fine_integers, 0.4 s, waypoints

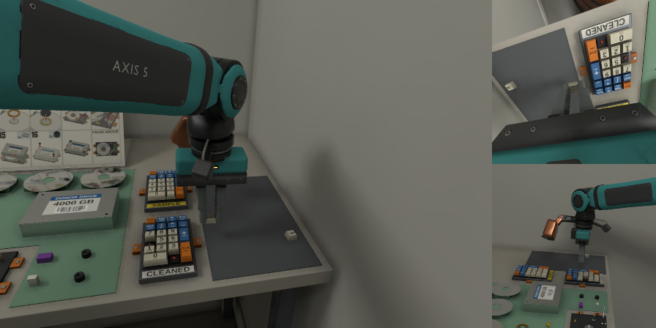R 589 108 54, 1 0 -100, -74 67 -1, 16. Camera 255 -191 379, 74 51 -45, 60 -80 7
58909,10826,5385,-12704,28637,-58,1621

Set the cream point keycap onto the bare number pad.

50303,10505,4583,-13338,28351,-24,0
